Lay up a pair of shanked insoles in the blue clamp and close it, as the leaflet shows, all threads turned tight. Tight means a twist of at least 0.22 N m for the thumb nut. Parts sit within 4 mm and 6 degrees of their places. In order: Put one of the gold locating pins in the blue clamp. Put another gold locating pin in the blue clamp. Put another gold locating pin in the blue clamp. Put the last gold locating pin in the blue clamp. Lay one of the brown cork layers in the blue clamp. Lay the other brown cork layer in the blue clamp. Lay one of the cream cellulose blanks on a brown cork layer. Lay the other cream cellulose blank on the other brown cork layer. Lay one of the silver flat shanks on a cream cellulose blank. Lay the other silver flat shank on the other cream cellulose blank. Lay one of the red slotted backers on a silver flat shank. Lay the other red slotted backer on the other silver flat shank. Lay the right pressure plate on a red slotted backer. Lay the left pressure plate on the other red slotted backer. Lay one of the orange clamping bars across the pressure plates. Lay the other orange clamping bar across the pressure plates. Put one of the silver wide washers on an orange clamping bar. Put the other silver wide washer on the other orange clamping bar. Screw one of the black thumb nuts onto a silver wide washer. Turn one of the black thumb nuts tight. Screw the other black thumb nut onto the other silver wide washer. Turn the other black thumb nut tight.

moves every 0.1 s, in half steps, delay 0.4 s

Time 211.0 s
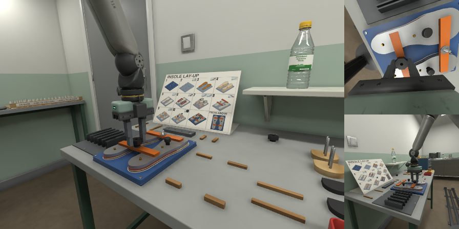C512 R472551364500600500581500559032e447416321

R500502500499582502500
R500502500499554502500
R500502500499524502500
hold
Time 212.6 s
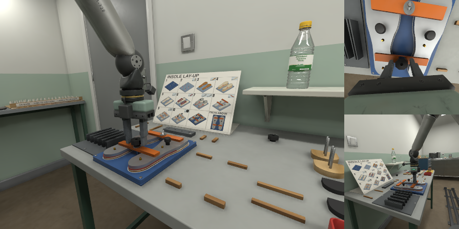C512 R472551364500600499593500462044e436419326

R500500500500398500500
R500500500502400501500
R500500500502400501500
R500500500500398500500
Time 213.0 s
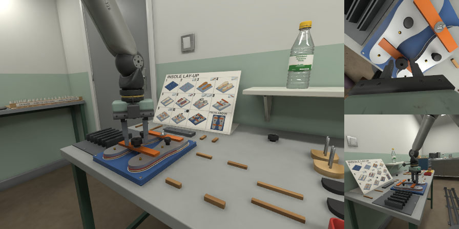C512 R472551364500600499595500531044e442417323

R500500500500400500500
R500500500500400500500
R501500498500400500500
R500500500500398500500
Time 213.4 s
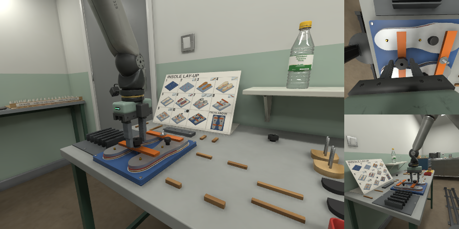C512 R472551364500600500546500589044e450416320

R500500500499400502500
R500500500499400502500
R500500500502398501500e542506482
R500500500502400501500
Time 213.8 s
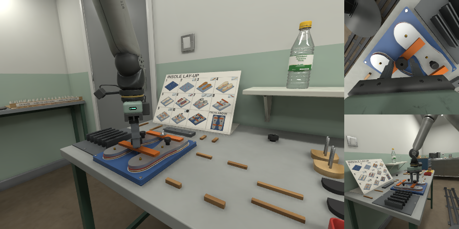C512 R472551364500600500471500596044e456416318

R500500500500400500500
R499500502500400500500
R500500500500400500500
R501500498500398500500
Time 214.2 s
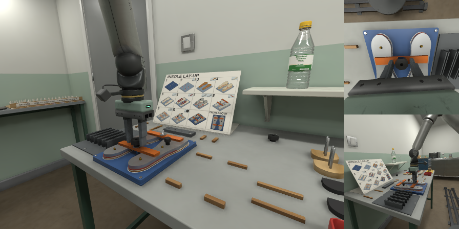C512 R472551364499600500412500548044e465417315

R500500500502398501500
R500500500502402501500e544516484
R500502500500418500500
R500500500500436500500
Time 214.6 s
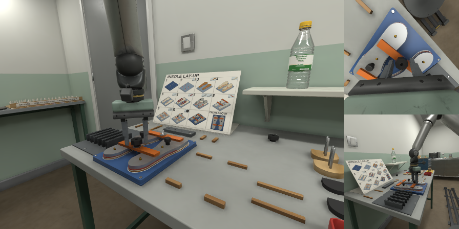C512 R472551364500600499404500474044e472418312

R500500500500464500500
R500500500
hold
hold
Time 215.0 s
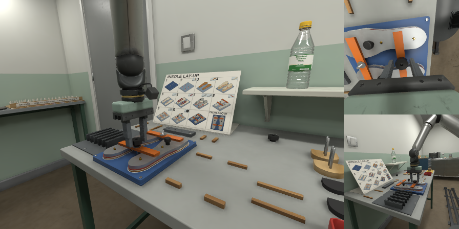C512 R472551364500600500442499419044e481421308

R500500500500500500460
R500500500500500500460
R500500500500500500467
hold
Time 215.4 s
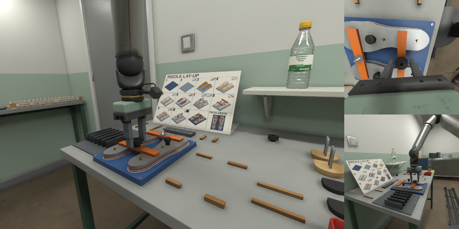C512 R472551364500600500450499413044e482422308

R500500500500504500500
R500500500500526500500
R500500500500554500500
R500500500500580500500
R500500500500596500500
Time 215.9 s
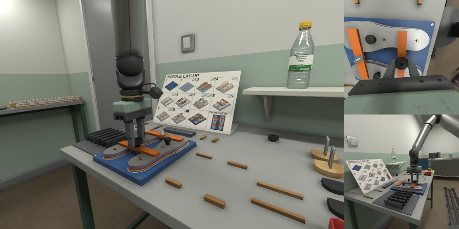C512 R472551364500600500450499413032e482422308

R500500500500602500500
R500500500498604499500
R500500500498604499500
R500500500498604499500
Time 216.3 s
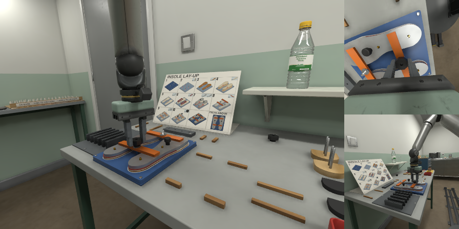C512 R472551364499600500416499445032e478420310

R500500500498604499500
R500500500498604499500e470496512
R500500500499604502500
R500500500499602502500
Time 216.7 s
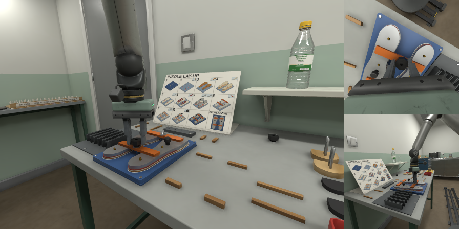C512 R472551364500600500402500521032e469418313

R498500499497602500500
R498500499497604500500
R498500499497604500500
R498500499497604500500
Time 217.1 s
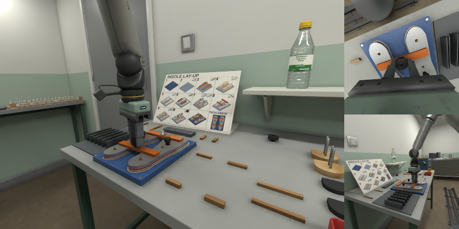C512 R472551364500600500447500585032e462416316

R498500499497604500500
R498500499497604500500
R498500499497604500500
R498500499497604500500
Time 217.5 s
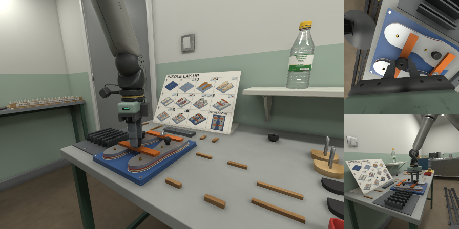C512 R472551364500600500523500597032e454416319

R498500499499604502500
R498500499499602502500
R498500499499602502500
R498500499499600502500e470510515
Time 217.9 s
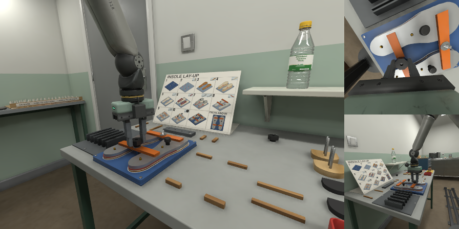C512 R472551364500600500586500552032e446416322

R498502499499586502500e468512515
R498502499499568502500e457518519
R498500499499538502500
hold
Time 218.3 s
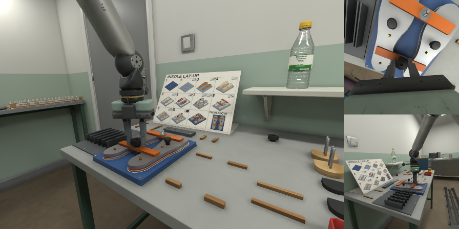C512 R472551364500600500597500476032e437418325

hold
R498500499499498502512
hold
hold
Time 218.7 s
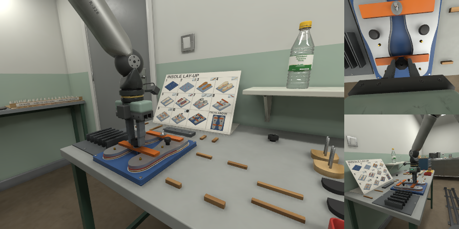C512 R472551364500600500579500439032e430421328

hold
R502500501500496500500
R502500501500474500500
R500500500500448500500
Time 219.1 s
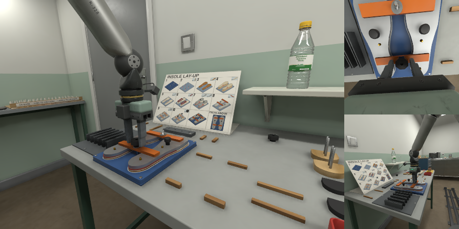C512 R471551364500600500580500439044e429421328

R500500500502424501500
R500500500500408503500
R503500500500402500500
R500500500500400500500
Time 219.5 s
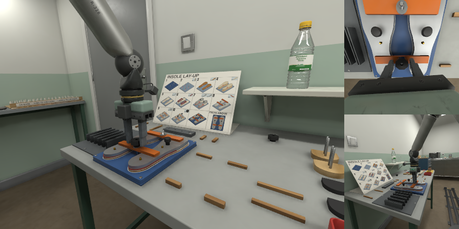C512 R472551364500600500587500451044e430420328

R498500499500398500500
R500500500502398501500
R500500500502400501500
R502500501500400500500
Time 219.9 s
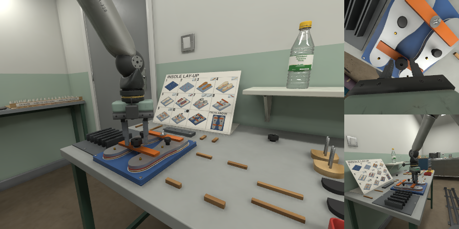C512 R472551364500600500598500519044e438418325

R500500500500398500500
R500498500500400500500
R500498500500400500500
R500500500500398500500
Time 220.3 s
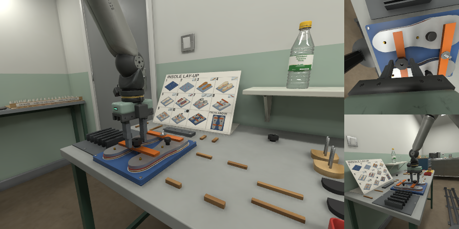C512 R472551364500600500557500582044e445417322

R500502500500400503500
R500500500499400502500
R500500500500400500500
R498500499502398501500
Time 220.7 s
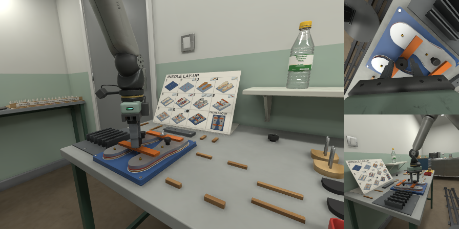C512 R472551364500600500483500599044e452416320

R501500498502400501500
R500500500500400500500
R499500502500400500500
R500500500500400500500e541510484
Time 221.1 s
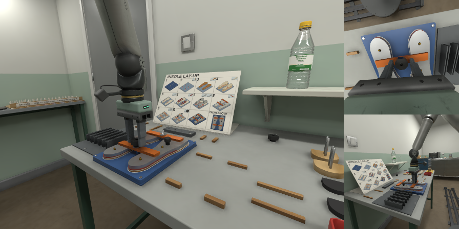C512 R472551364500600500419500559044e460416317

R501500498500400500500
R500500500500402500500
R499500502502416501500
R500500500502436501500
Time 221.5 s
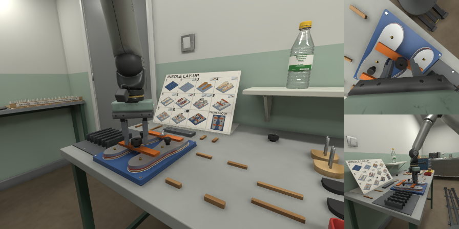C512 R472551364500600500401499486044e467417314

R501500498500464500500
R500500500
hold
hold
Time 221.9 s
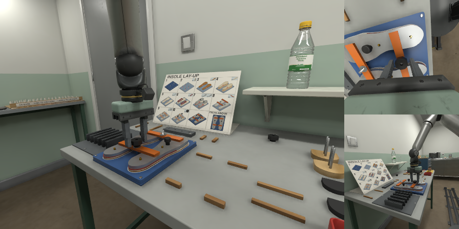C512 R472551364499600500432499427044e476420310

R500500500500500500460
R500500500500500500460
R500500500500500500460
R500500500500500500490
R500500500500506500490
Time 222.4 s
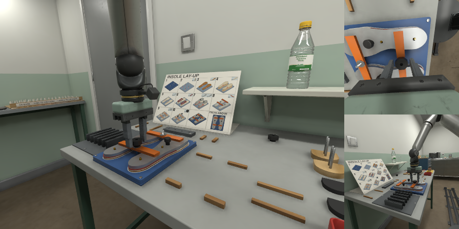C512 R472551364500600500439499421044e477420310

R500500500500528500490
R500500500500554500500
R500500500500578500500
R500500500500596500500
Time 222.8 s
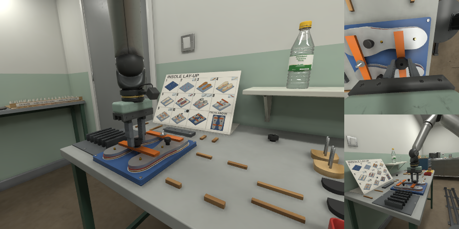C512 R472551364500600500440499420032e477420310

R500500500500604500500
R500500500498604499500
R500500500498604499500
R500502500498606499500
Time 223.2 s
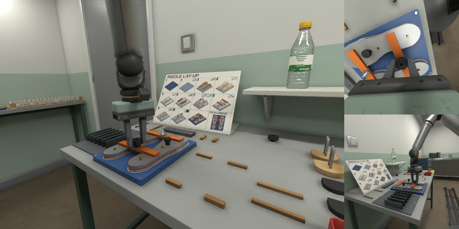C512 R472551364499600500414499449032e473419311

R500502500497606500500
R500502500497604500500
R500502500498604499500
R500502500498606499500
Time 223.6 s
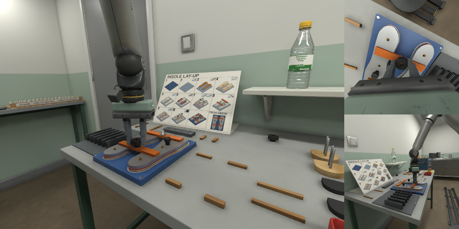C512 R472551364500600500403500525032e465417315

R500502500498606499500
R500502500497604500500
R500502500497604500500e472502513
R500502500497604500500
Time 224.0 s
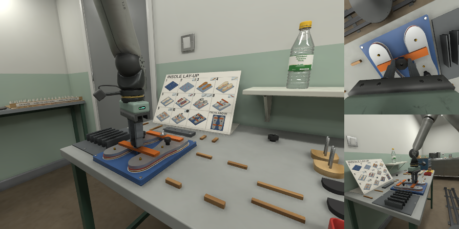C512 R472551364500600500451500587032e457416318

R500502500497606500500
R498502499497604500500
R498502499497604500500
R498502499497602500500
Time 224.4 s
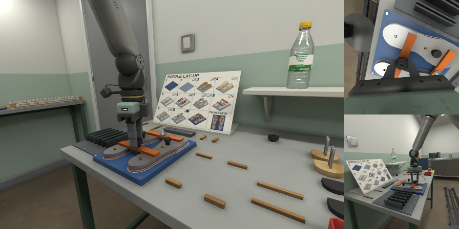C512 R472551364500600500529500596032e449416321

R498502499497590500500
R498502499497570500500
R498502499499538502500
R498502499499514502500
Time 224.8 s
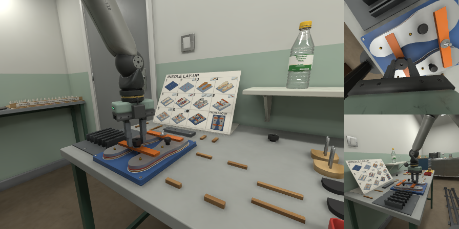C512 R472551364500600500588500547032e441417324

hold
hold
R498502499499502502516
hold
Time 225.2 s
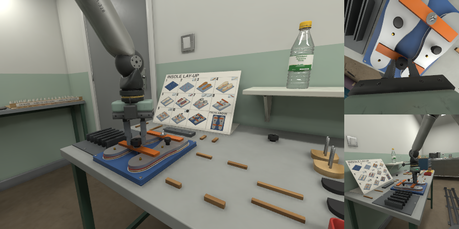C512 R472551364500600500600500499032e436419326

R500500500
hold
R503496500
R503476500
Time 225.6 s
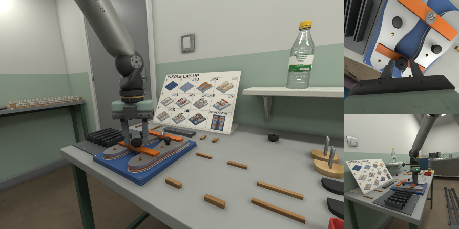C512 R471551364500600500600500497048e436419326

R507452501501494498500
R532442502504476495500
R560448504506458492500
R579468506509448489500
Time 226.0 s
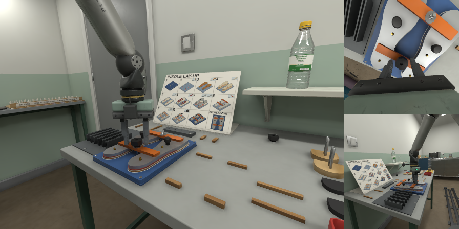C512 R472551364499600499600501497048e436419326

R583488505507442488500
R585498506507440488500
R586500507510442487500
R585500506510442487500
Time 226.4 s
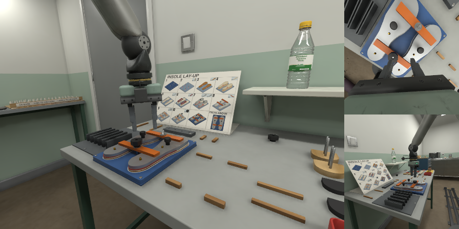C512 R481539365503600504598496519048e437413319

R583500507508440486500
R583498507505442484500
R583498505503444480500
R583500505502444478500
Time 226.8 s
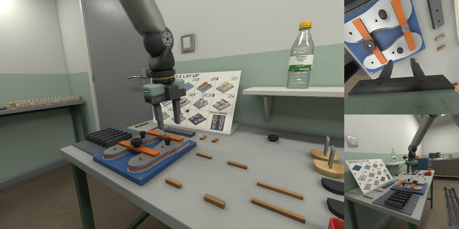C512 R500539366509599513580485559048e450413316

R585500506502442478500
R585498506503444477500
R585498506503444477500
R583498507503444477500
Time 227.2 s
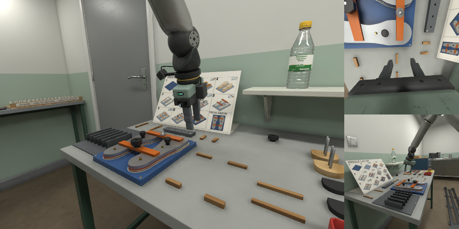C512 R518538367515597521544474586048e464415312

R582500506501444476500
R583498505500446472500
R583498505498448470500
R585498506498448470500
